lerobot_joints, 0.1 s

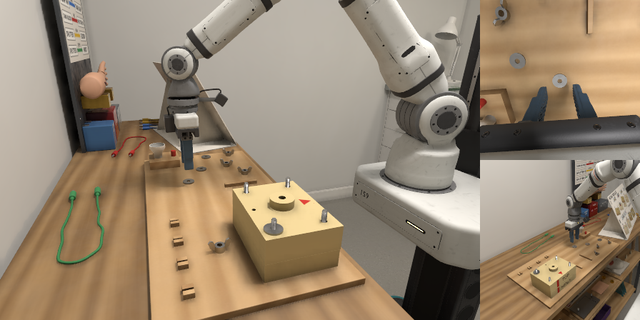R joints 18 33 96 0 51 -16, 593 -172 68, 0 0 -100, 2 100 0, 38. Torso joints 467. Camera 692 520 328, -30 -89 -35, -95 32 0
{"j1.pos": 17.9, "j2.pos": 32.8, "j3.pos": 96.0, "j4.pos": -0.1, "j5.pos": 51.3, "j6.pos": -16.4, "grip.pos": 34, "t1.pos": 467.5}

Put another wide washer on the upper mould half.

{"j1.pos": 17.9, "j2.pos": 34.6, "j3.pos": 96.7, "j4.pos": -0.1, "j5.pos": 48.8, "j6.pos": -16.4, "grip.pos": 34, "t1.pos": 467.5}
